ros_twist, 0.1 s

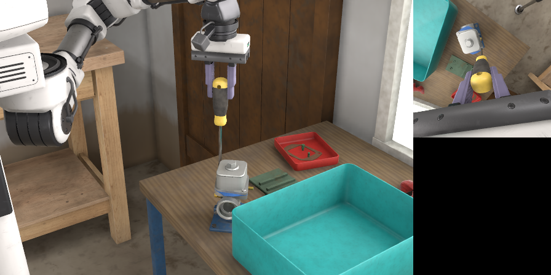R 602 -70 290, -1 0 -100, -70 71 1, 31. Base. Camera 25 -997 758, 44 76 -47, 86 -52 -3

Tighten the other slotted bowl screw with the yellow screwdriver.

twist: {linear: {x: -0.010, y: 0.012, z: 0.016}, angular: {x: 0.00, y: 0.01, z: 1.63}}
gripper: {position: 0.000}
cmd_vel: {linear: {x: 0.000, y: 0.000}, angular: {z: 0.00}}
